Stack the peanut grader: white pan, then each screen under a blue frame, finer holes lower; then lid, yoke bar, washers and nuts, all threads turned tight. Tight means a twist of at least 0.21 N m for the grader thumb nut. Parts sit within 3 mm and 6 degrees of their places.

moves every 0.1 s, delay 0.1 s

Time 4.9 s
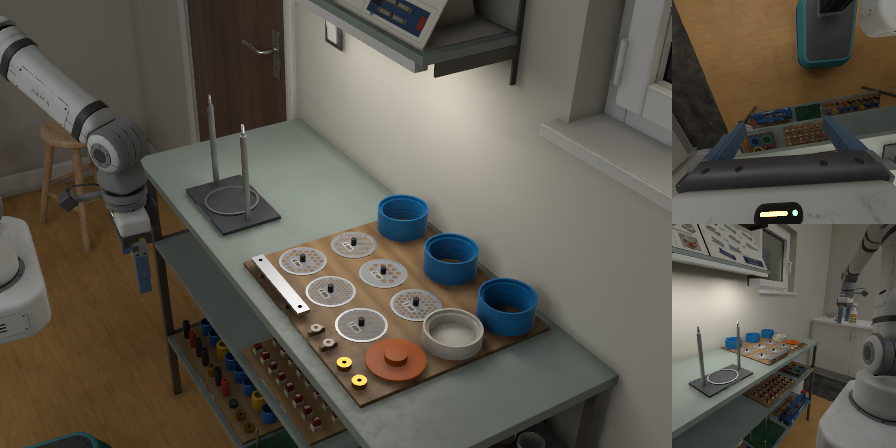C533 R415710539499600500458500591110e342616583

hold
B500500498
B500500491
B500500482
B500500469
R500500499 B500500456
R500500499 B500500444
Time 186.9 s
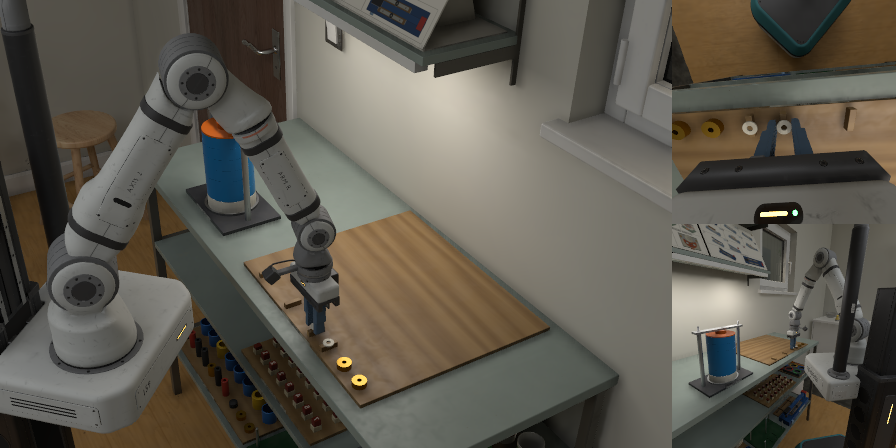C533 R489767572500600500449500586021e442628559

R499482500
R500489500
hold
hold
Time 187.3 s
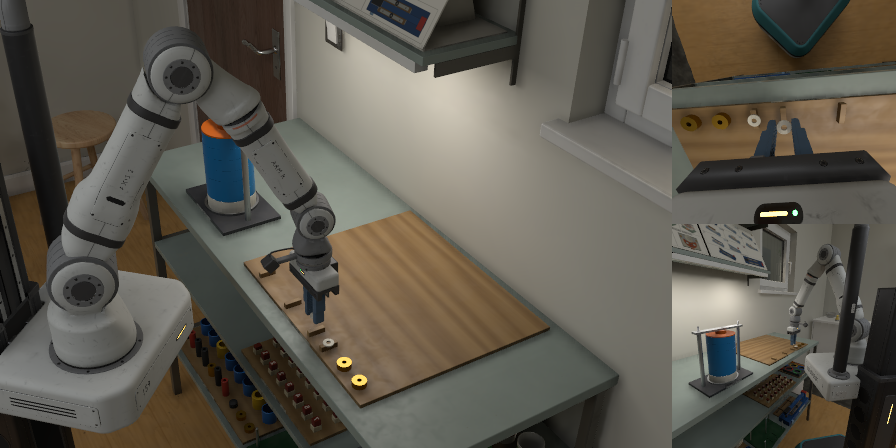C533 R489762572500600500449500586021e438626558

hold
hold
R494492511
R488484523
R481476535
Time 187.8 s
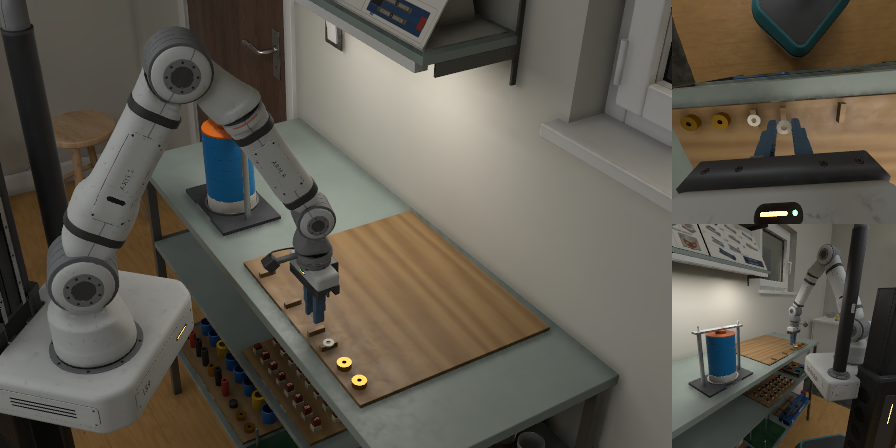C533 R488761573500600500449500586021e437626558

R477475541
R476474545
R475474546
R475474546
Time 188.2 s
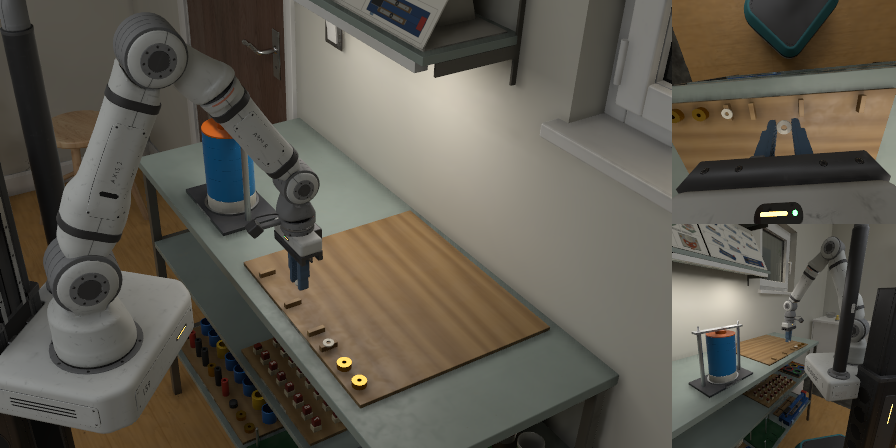C533 R479750591500600499449501586021e423620563

R475475546
R475475547
R476475547
R475475547
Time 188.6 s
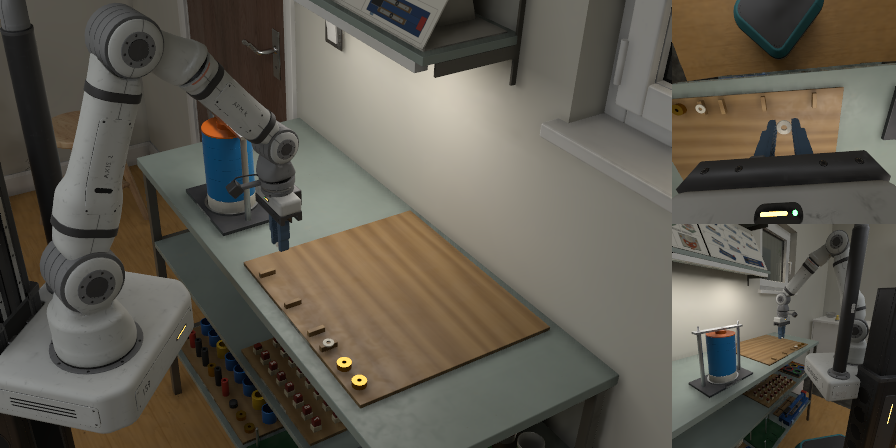C533 R468740609501600499449501586021e414618566

R476476547
R476475547
R476475547501500501500
R475475546
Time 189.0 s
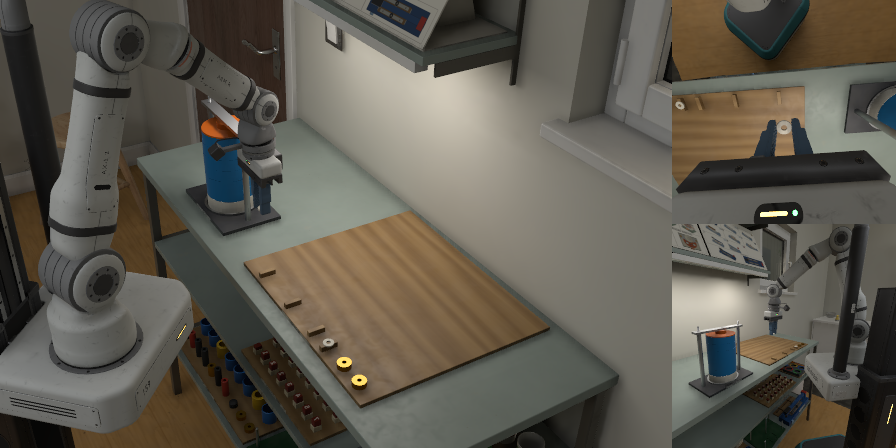C533 R459730628501600499449501586021e410618569

R475476546
R475476546
R475476546
R476477547
